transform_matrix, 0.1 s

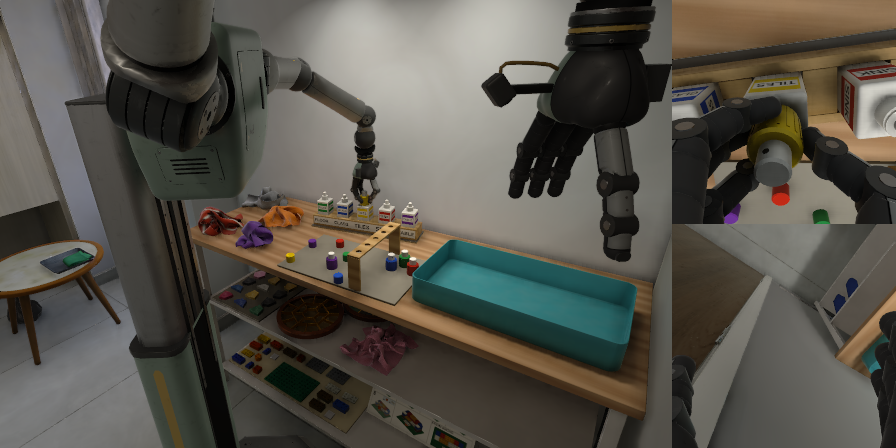R 516 -383 511, 0 0 -100, 0 100 0, 126, tips 0 -75 145, 23 74 147, 0 74 147, -23 74 147. L 378 677 131, 0 -1 -100, 79 -62 1, 29, tips 0 19 143, 23 -11 144, 0 -28 147, -23 -5 142. Base. Camera 289 -753 670, -2 91 -41, 100 0 -5
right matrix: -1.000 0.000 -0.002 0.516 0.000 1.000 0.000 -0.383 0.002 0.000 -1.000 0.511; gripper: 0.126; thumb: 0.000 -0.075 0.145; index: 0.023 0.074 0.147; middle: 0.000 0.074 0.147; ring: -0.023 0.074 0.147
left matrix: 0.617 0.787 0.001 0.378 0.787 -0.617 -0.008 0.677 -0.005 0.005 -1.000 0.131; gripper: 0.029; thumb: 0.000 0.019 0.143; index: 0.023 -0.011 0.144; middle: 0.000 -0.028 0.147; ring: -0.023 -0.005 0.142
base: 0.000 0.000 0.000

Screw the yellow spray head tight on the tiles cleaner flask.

right matrix: -1.000 0.000 -0.001 0.516 0.000 1.000 0.001 -0.383 0.001 0.001 -1.000 0.511
left matrix: 0.635 0.772 -0.001 0.377 0.772 -0.635 -0.008 0.677 -0.007 0.004 -1.000 0.130; gripper: 0.014; thumb: 0.000 -0.001 0.135; index: 0.023 -0.004 0.141; middle: 0.000 0.001 0.138; ring: -0.023 -0.011 0.145
